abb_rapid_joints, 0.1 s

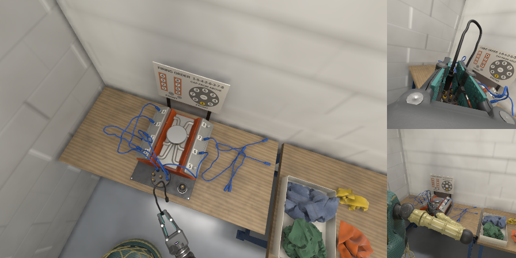R joints 122 111 30 144 -89 11 149, 510 -292 391, 81 58 2, 58 -81 0, 15. Torso joints 819. Base. Camera 527 -365 1303, 40 -3 -91, 7 -100 6
MoveAbsJ [122.2,110.5,29.6,143.8,-89.1,10.6,148.9], vmax, fine, tool0;
g_MoveTo 15.3;
Set_torso [819.5];
Set_base [0.0,0.0,0.0];

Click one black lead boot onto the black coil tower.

MoveAbsJ [122.2,110.5,29.5,143.8,-89.2,10.6,149.0], vmax, fine, tool0;
g_MoveTo 8.2;
